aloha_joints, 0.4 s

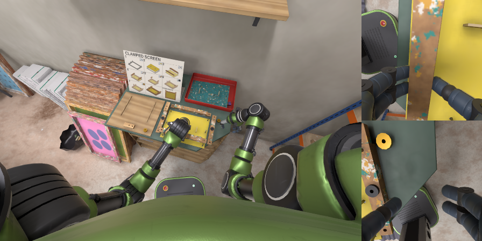R joints 29 -1 110 42 -109 96, 427 -332 88, 0 0 -100, -36 -93 0, 51, tips 0 -34 145, 12 34 147, -12 34 147. L joints -42 -2 110 -14 -71 -158, 413 -44 82, -1 0 -100, 94 -34 -1, 22, tips 0 19 143, 12 -20 146, -12 -20 146. Torso joints 712. Base. Head -5 62. Camera 96 -6 859, 47 -4 -88, -8 -100 0
[-0.733, -0.040, 1.920, -0.252, -1.239, -2.756, 0.17, 0.000, 0.019, 0.143, 0.012, -0.020, 0.146, -0.012, -0.020, 0.146, 0.504, -0.024, 1.920, 0.739, -1.902, 1.682, 0.40, 0.000, -0.034, 0.145, 0.012, 0.034, 0.147, -0.012, 0.034, 0.147, 0.712, 0.000, 0.000, 0.000, -0.081, 1.079]

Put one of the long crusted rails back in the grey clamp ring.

[-0.743, -0.070, 1.917, -0.254, -1.221, -2.740, 0.06, 0.000, -0.002, 0.134, 0.012, -0.001, 0.139, -0.012, -0.001, 0.139, 0.504, -0.024, 1.921, 0.739, -1.902, 1.682, 0.41, 0.000, -0.035, 0.145, 0.012, 0.034, 0.147, -0.012, 0.034, 0.147, 0.712, 0.000, 0.000, 0.000, -0.080, 1.079]
